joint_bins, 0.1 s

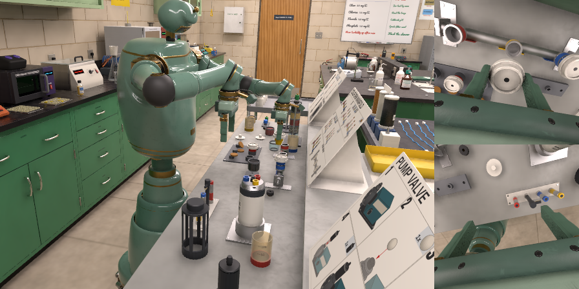R joints 93 64 -83 130 131 -116 104, 360 -258 277, 0 0 -100, 0 -100 0, 110. L joints 69 24 -67 83 108 -122 96, 517 133 167, -1 0 -100, 1 -100 0, 55. Torso joints 384. Base. Camera 602 -1400 645, -22 92 -33, 97 25 3

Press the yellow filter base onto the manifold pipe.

128 128 128 128 128 128 128 255 130 124 129 120 127 128 124 103 128 128 128 128
